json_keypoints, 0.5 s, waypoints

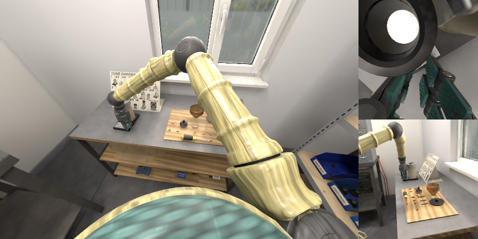R 768 180 45, 1 0 -100, 24 -97 0, 16. Camera 129 -21 665, 69 -18 -70, -26 -97 0
{"arm": {"points": [767.2, 179.1, 165.1, 763.5, 197.3, 45.1, 772.1, 161.9, 45.0]}}

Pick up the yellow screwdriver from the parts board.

{"arm": {"points": [721.4, 137.9, 203.9, 716.4, 156.9, 84.0, 727.1, 120.1, 83.9]}}
